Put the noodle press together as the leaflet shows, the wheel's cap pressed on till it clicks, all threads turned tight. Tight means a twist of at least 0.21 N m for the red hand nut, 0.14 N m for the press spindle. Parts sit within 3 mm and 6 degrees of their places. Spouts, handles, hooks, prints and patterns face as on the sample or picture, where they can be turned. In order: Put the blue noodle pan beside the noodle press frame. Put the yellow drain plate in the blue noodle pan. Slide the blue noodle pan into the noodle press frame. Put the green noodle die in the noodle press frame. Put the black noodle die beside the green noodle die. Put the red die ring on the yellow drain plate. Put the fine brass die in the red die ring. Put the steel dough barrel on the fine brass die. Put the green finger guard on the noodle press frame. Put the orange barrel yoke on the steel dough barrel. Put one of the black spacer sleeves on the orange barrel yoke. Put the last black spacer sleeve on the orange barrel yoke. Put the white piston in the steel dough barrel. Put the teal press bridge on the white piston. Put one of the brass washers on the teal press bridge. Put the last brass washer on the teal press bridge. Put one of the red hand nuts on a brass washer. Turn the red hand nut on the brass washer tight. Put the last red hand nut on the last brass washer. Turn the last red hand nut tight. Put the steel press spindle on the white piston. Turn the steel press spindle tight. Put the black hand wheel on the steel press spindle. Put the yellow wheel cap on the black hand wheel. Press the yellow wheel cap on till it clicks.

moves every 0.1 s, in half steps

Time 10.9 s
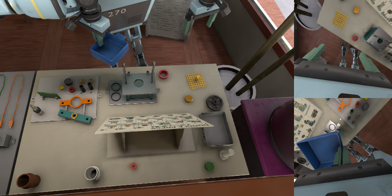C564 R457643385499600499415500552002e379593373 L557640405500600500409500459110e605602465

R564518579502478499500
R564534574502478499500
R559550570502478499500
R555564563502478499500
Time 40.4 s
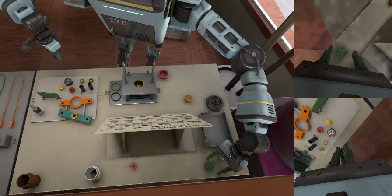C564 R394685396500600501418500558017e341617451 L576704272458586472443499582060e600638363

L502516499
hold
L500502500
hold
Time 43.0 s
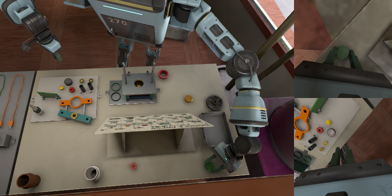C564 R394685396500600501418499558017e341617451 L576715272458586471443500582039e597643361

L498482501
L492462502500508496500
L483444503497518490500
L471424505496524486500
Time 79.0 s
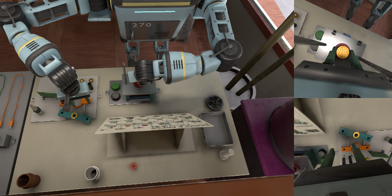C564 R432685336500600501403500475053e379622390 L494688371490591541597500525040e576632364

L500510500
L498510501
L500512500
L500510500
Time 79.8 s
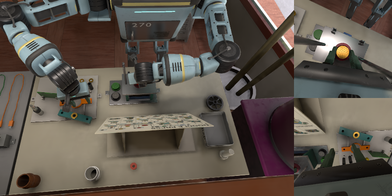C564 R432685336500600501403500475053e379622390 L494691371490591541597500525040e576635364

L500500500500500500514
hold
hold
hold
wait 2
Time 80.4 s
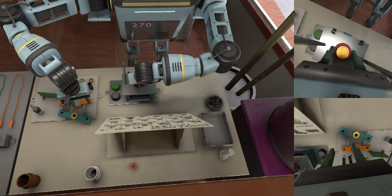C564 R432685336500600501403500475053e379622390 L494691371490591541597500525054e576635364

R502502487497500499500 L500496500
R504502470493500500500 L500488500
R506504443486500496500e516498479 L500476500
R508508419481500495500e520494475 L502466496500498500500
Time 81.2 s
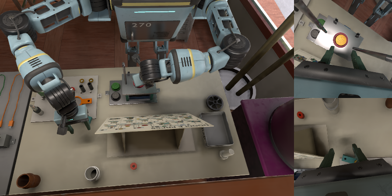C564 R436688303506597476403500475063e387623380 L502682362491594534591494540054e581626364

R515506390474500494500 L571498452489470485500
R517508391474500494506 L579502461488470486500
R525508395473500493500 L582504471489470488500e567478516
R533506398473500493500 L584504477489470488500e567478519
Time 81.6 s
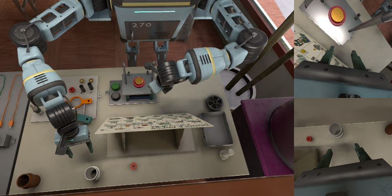C564 R440690280511590458403500475069e397627371 L520683354494597524578490561054e594622367

R541504407475500493500 L585504483487470489500e570482524
R543504422479500496500 L584502486488470491500e570482529
R533502446485500497500 L586500485488470491500
R521508469490500499500 L585504483488468491500
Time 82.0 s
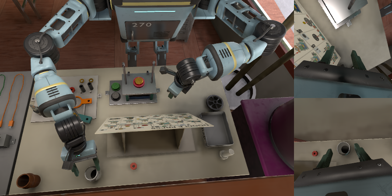C564 R448691265513584447403500475069e409631364 L539683350496599513561492579054e610618373

R510510485 L581502481486468492500
R505508493496500498500 L579502477487470494500
L578504478488472495500e548492535
R500502500 L569506483490476494500
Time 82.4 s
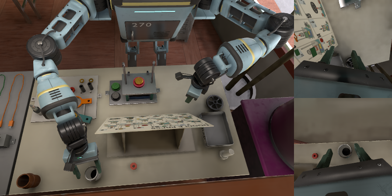C564 R449693264514582445403500475069e410633363 L556684346499600503541498591054e622617381

L548502491494482497500
L530502496495488499500
hold
hold
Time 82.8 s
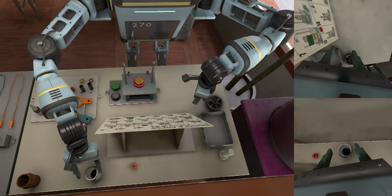C564 R449693264514582445403500475069e410633363 L562684345500600499535501594054e628617385

L500500500
hold
R500502500 L500500500
R498508501
R498518501
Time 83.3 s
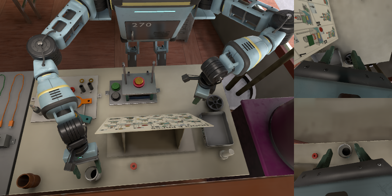C564 R449693264514582445403500475069e410633363 L562684345500600499535501594054e627617385

R498528501
R498532501
R498532501
R500532500
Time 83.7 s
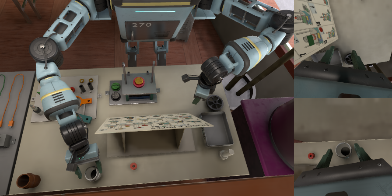C564 R449700264514582445403500475069e411637363 L562684345500600499535501594054e627617385

R500526500
R500520500
hold
hold
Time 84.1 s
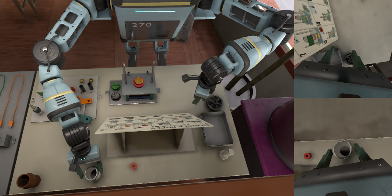C564 R449705264514582445403500475069e412639363 L562684345500600499535501594054e627617385

R500498500501500502460
R500500500501500502460
R500500500500500500460
R500500500500502500460
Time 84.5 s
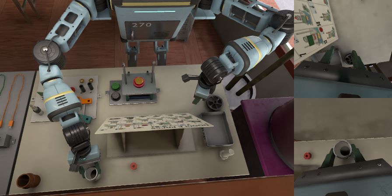C564 R449704264514582445403500475050e412639363 L562684345500600499535501594054e627617385

R500500500500502500490
R500500500500500500490
R500500500500500500490
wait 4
R500492500
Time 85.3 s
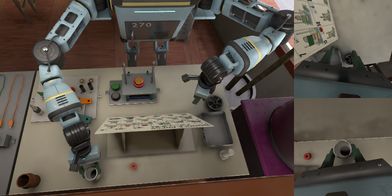C564 R449704264513583445403499476050e412639363 L562684345500600499535501594054e627617385

R498484501
R496474505504506495500
R493468511508516491500
R489460520512524489500
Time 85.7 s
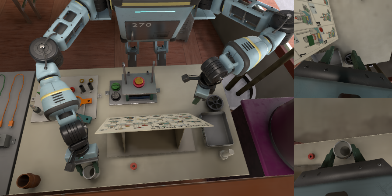C564 R447699266512585448401504484050e411636363 L562684345500600499535501594054e627617385

R484454528515528487500
R481454532517528486500
R482458533515528487500e476468511
R482460536516530488500
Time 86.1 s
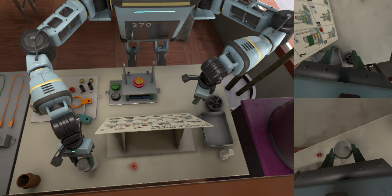C564 R443690273510589456401515507050e405630365 L562684345500600499535501594054e627617385

R483460538517532490500
R484460540516532488500
R484460540516532488500
R485462541516532491500
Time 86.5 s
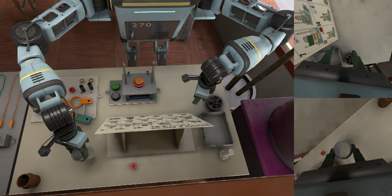C564 R440681282508594466408520533050e401624368 L562684345500600499535501594054e627617385

R487464542516532491500
R489464545516532491500
R489466545515532494500
R492466546515532494500
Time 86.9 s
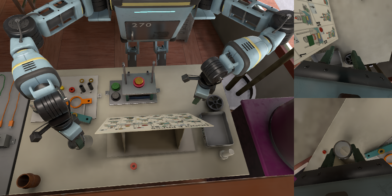C564 R437674292506597475420519557050e396620372 L562684345500600499535501594054e627617385

R495468547516532495500
R497470550514534496500
R501474553514534496500e487476514
R502476552514534496500
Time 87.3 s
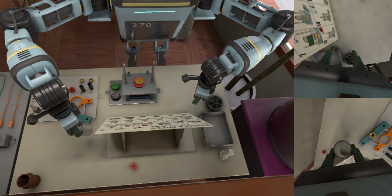C564 R437668303503599485438514577050e393616375 L562684345500600499535501594054e627617385

R508478553514534496500
R510482554515534498500
R517484553514534501500
R523488551514534501500
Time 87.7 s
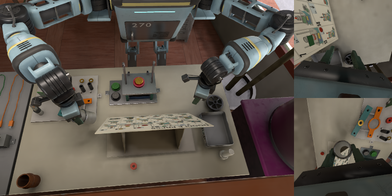C564 R439665314500600495460505592050e391613377 L562684345500600499535501594054e627617385

R527492551514534501500
R533496548513534502500
R537496543513534502500
R539500540514534504500
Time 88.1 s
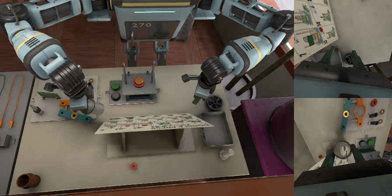C564 R447664325498600505486495599050e393612377 L562684345500600499535501594054e627617385

R542502536512534505500
R543504535512534505500e523490484
R545502534512534505500e527488482
R548502530511534507500e534488478
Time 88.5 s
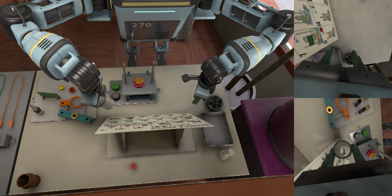C564 R456665332496599514512486598050e398610373 L562684345500600499535501594054e627617385

R548504528512534509500e534492478
R548502528512534509500e536490479
R548502528512534509500
R548502530510534510500
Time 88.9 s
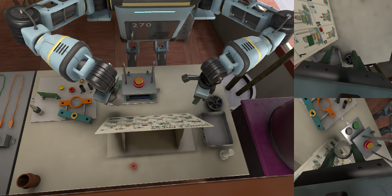C564 R467666338493597525538480590050e406608368 L562684345500600499535501594054e627617385

R546500531510534510500
R545500534511532512500
R543500535510532513500
R542500536510532513500
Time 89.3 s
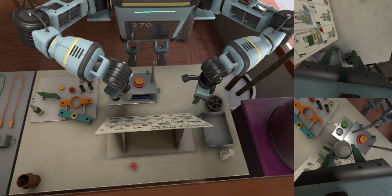C564 R476667346491594534561479576050e413607365 L562684345500600499535501594054e627617385

R541500539511532515500
R537502541509532516500
R537502543509532516500
R535502544510532517500e531486494
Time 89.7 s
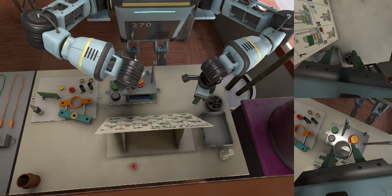C564 R485668355489590543580482557050e420606362 L562684345500600499535501594054e627617385

R533504545511530519500
R532504546508530518500
R529506546508530518500
R526504545508528518500
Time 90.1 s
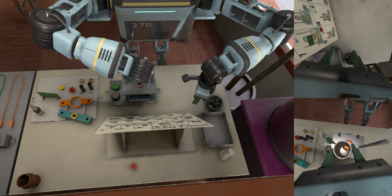C564 R491669365487585551593492536050e427604361 L562684345500600499535501594054e627617385

R521506541507524517500
R514506529505516513500
R509508516504510507500
R505510509
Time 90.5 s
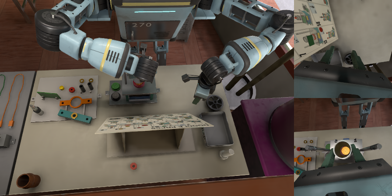C564 R494671371486582556597499526050e431604360 L562684345500600499535501594054e627617385

R502510503501502502500
hold
hold
R500498500
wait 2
R500500500
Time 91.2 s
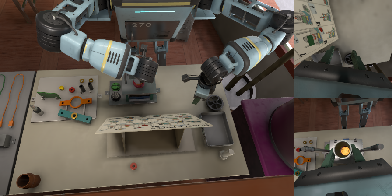C564 R494672371486582556597500525050e431605360 L562684345500600499535501594054e627617385

R502504499
R502508499
R500510500
R500510500
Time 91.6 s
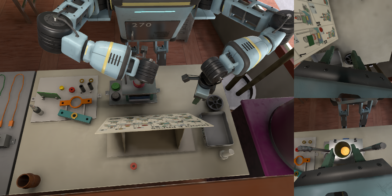C564 R495674371486582556597500525050e431606359 L562684345500600499535501594054e627617385

R500508500
R500508500
R500510500
R500508500
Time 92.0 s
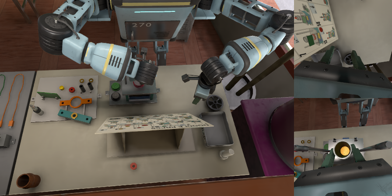C564 R495677371486582556597500525050e432607359 L562684345500600499535501594054e627617385

R500504500
hold
hold
R500498500
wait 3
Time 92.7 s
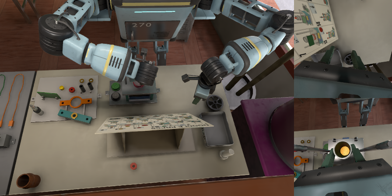C564 R495677371486582556597500525050e432608359 L562684345500600499535501594054e627617385

R500500500500500500515
hold
hold
hold
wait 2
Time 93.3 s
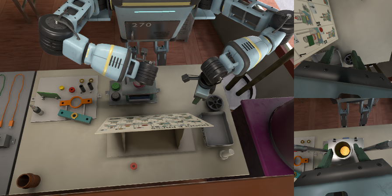C564 R495677371486582556597500525065e432608359 L562684345500600499535501594054e627617385

R500492500
R500478500
R500458500
R495444496499498498500
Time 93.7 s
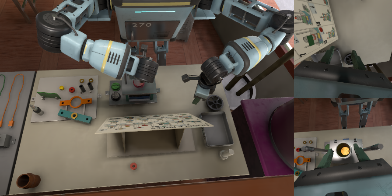C564 R494671371486582556597499525065e431605359 L562684345500600499535501594054e627617385

R476448470496490493500
R454466444492482486500
R432490438490476483500
R414510448490474483493e427512521
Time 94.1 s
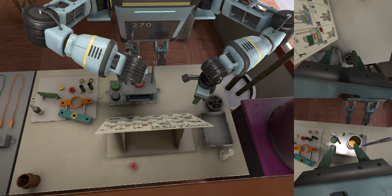C564 R483665360487586549591491539065e422603362 L562684345500600499535501594054e627617385

R406522465490474483500e418514529
R405526479490474483486e413518537
R402528490489474485500e414520543
R401530497489474488493e415522549
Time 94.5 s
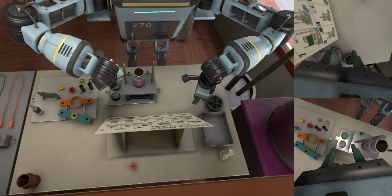C564 R461671356490591540580484557044e403607370 L562685345500600499535501594054e628617385

R402530502488474486500e414524559
R404532505488474486493
R404534509489472488500
R404530509489472488493
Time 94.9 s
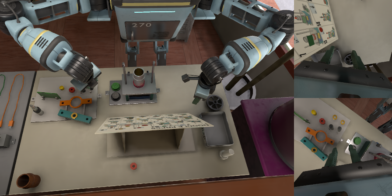C564 R440678357493595530565482574030e385614384 L562684345500600499535501594054e628617385

R404532509490472490500
R404534509488472491494
R403534508488472491500
R402532506488472491500
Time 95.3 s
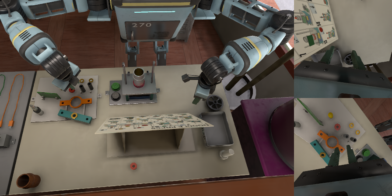C564 R418686359496598520546484587023e371622403 L562684345500600499535501594054e628617385

R402532502487472494500
R402532499487470494500
R403532496487470494500
R405530495485472495500
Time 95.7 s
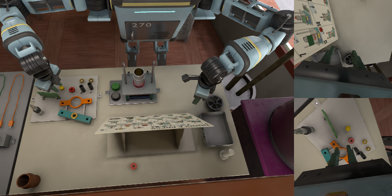C564 R397693359498600509526491596023e365629421 L562684345500600499535501594054e628617385

R410528497486472496500
R420524498489474497500
R443520498493482500500
R467516498496490500500
